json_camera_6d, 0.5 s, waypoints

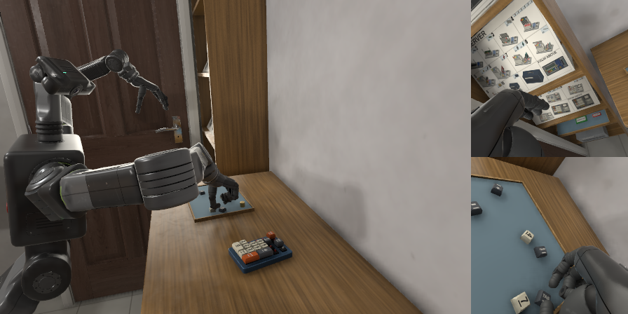R -42 163 947, 5 96 29, 65 -25 72, 8, tips 18 30 106, 18 63 108, 6 43 74, -10 40 66, -21 39 60. L -346 -200 1209, 5 96 29, -87 18 -46, 96, tips 15 12 123, 21 -106 124, 4 -106 125, -13 -107 122, -28 -104 102. Base. Camera 451, -5 -96 -29
{"right": {"position": [-0.042, 0.163, 0.947], "rotation": [-0.757, -0.148, 0.637, 0.651, -0.252, 0.716], "gripper": 0.008, "thumb": [0.018, 0.030, 0.106], "index": [0.018, 0.063, 0.108], "middle": [0.006, 0.043, 0.074], "ring": [-0.010, 0.040, 0.066], "little": [-0.021, 0.039, 0.060]}, "left": {"position": [-0.346, -0.200, 1.209], "rotation": [0.492, 0.227, -0.841, -0.869, 0.184, -0.459], "gripper": 0.096, "thumb": [0.015, 0.012, 0.123], "index": [0.021, -0.106, 0.124], "middle": [0.004, -0.106, 0.125], "ring": [-0.013, -0.107, 0.122], "little": [-0.028, -0.104, 0.102]}, "base": [0.000, 0.000, 0.000]}

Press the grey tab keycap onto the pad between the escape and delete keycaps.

{"right": {"position": [-0.042, 0.175, 0.950], "rotation": [-0.763, -0.146, 0.630, 0.645, -0.253, 0.721], "gripper": 0.008, "thumb": [0.018, 0.031, 0.106], "index": [0.018, 0.063, 0.108], "middle": [0.006, 0.043, 0.073], "ring": [-0.010, 0.040, 0.066], "little": [-0.022, 0.039, 0.059]}, "left": {"position": [-0.346, -0.200, 1.209], "rotation": [0.492, 0.226, -0.841, -0.869, 0.185, -0.459], "gripper": 0.096, "thumb": [0.015, 0.012, 0.123], "index": [0.021, -0.106, 0.124], "middle": [0.004, -0.106, 0.125], "ring": [-0.013, -0.107, 0.122], "little": [-0.028, -0.104, 0.102]}, "base": [0.000, 0.000, 0.000]}
